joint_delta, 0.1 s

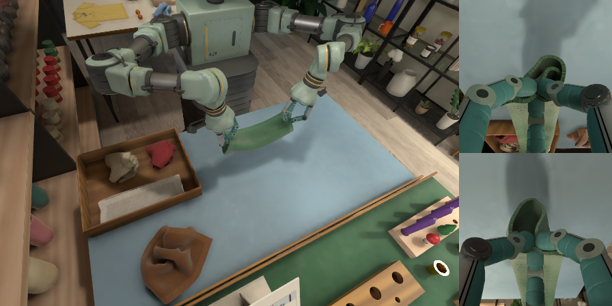R joints 101 42 -92 99 -103 98 58, 506 -157 164, 0 26 -97, -86 49 14, 4, tips 0 -10 145, 8 4 144, -9 5 144. L joints 102 33 -92 97 -102 95 64, 508 97 165, 0 -26 -96, 87 47 -13, 4, tips 0 10 144, 8 -2 143, -9 -5 144. Torso joints 286. Base. Camera 937 -383 742, -52 29 -81, 42 91 6

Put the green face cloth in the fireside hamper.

R500500500499500500499496t500512494i485492491m516491490 L500500500499500500499497t500498499i495500498m505501498 B503449501
